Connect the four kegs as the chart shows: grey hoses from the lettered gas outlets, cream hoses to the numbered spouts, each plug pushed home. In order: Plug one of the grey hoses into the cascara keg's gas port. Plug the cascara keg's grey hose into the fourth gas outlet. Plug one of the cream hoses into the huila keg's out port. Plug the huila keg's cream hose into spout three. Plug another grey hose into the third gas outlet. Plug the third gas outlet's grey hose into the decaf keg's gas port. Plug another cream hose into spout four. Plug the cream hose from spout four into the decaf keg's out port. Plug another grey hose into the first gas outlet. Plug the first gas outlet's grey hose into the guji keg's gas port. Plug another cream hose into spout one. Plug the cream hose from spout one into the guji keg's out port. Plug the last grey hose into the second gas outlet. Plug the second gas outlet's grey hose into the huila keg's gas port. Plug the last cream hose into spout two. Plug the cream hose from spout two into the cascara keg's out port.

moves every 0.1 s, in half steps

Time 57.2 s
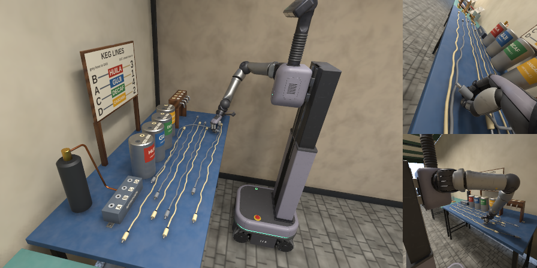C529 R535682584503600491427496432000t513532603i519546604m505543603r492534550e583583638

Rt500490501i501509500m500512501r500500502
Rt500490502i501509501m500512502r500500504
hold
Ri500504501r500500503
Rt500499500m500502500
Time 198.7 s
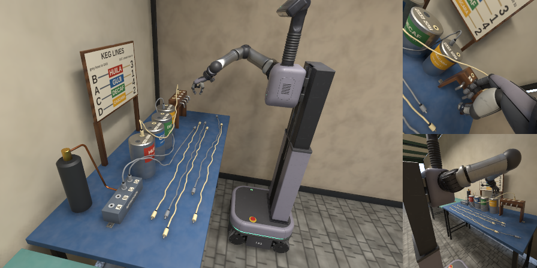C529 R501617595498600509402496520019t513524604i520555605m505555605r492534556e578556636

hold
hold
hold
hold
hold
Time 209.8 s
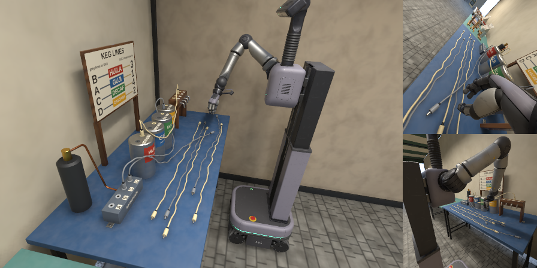C529 R528643582499600500448499414019t512523604i520555605m505555605r492534555e573537622

R505438546499414492500
R508440549500414490500
R508442549500414490500e483488457
R506442548500414490500
R507442546499414492500
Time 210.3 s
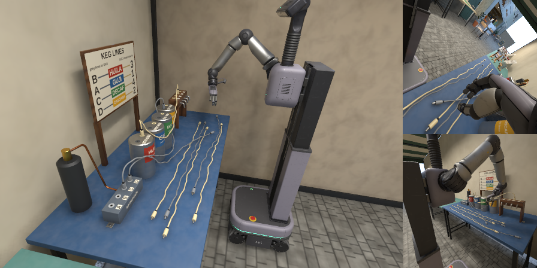C529 R529632592504600500503500400019t512523604i520555605m505555605r492534555e570531610

R506442545499414492500
R506442545500416493500
R504444544500418493500e486506482
R504446541500424493500e486506482
R503456532499438494500e489504484
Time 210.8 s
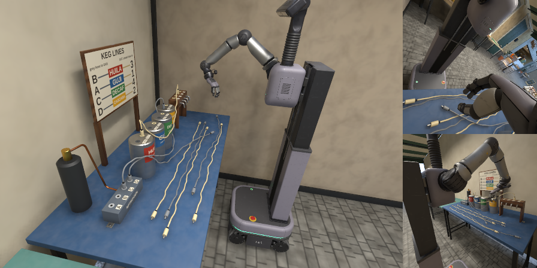C529 R530621601507600502555498417019t512523604i520555605m505555605r492534555e567532607

R502468524499454494500
R502480514500472497500
hold
hold
hold
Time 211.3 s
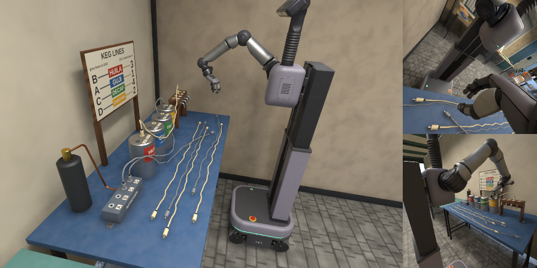C529 R530617604509600504571496430019t512523604i520555605m505555605r492534555e566533606

hold
B500501500
B500510500
B499525500
B498540500
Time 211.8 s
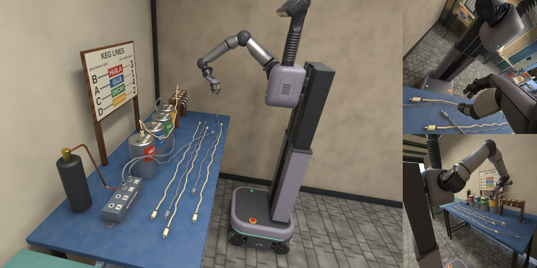C529 R529617599509600503571496430019t512523604i520555605m505555605r492534555e566533602

B497548500
B497548500
B498538500
B499522500
hold
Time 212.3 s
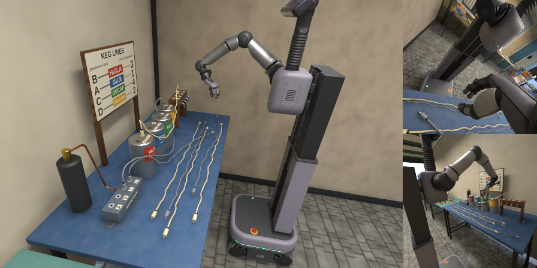C529 R526617578509600504571497430019t512523604i520555605m505555605r492534555e563533581

hold
R504500505
hold
hold
hold
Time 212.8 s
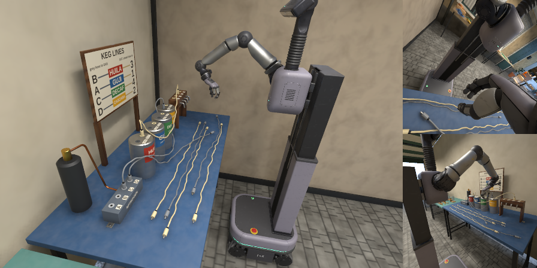C529 R527617580509600504571496430019t512523604i520555605m505555605r492534555e563533582

hold
R501502498
R501512498
R501530496
R502562497
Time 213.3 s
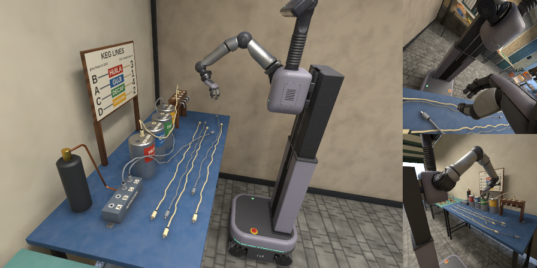C529 R527619580509600504571496430019t512523604i520555605m505555605r492534555e563534582

R501592498
R501618498
R500634497
R501642496e455592503
R501644496e457600500
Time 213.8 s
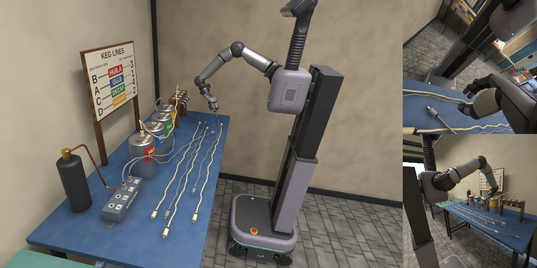C529 R526643580509600504571496430019t512523604i520555605m505555605r492534555e555546584

R504640495e463604499
R502630497499502502500e472602501
R502606497
R502578497
R502546497
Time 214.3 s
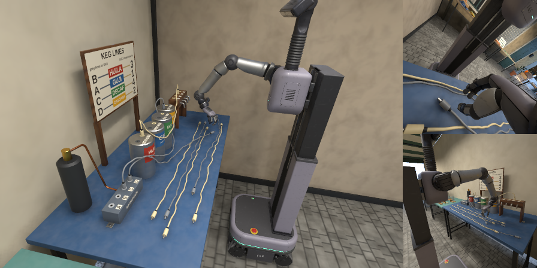C529 R527665579509600503571496429019t512523604i520555605m505555605r492534555e550565584

R502522497502500501500
hold
hold
hold
R501510498
R501526498500498500500
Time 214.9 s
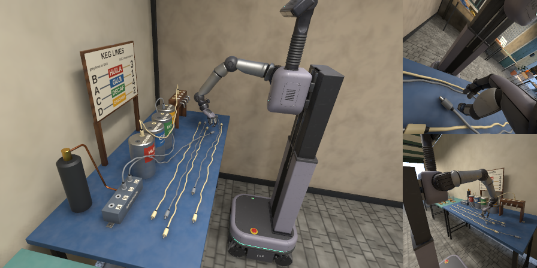C529 R527667579509600504571496429019t512523604i520555605m505555605r492534555e549567584

R501548498
R503562500500496500500
R503564500
R503558500
R501546498
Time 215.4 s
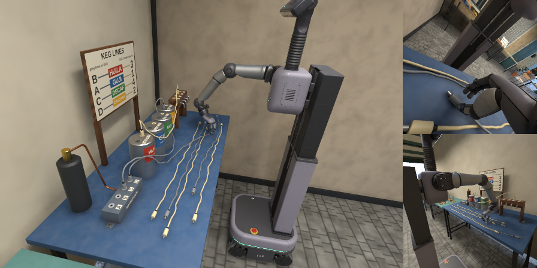C529 R527678580509600504572496431019t512523604i520555605m505555605r492534555e548578583

R501534498
R501524498
R501516498
R501510498
R501508498500498500500
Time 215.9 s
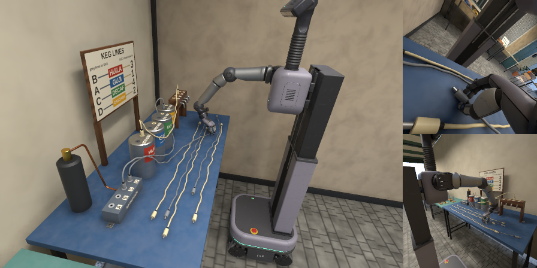C529 R527682580509600504572497431019t513524604i520555605m505555605r492534555e549583582

hold
hold
hold
hold
R504502498m500500501
R504498498t499502501i500495500m500497501
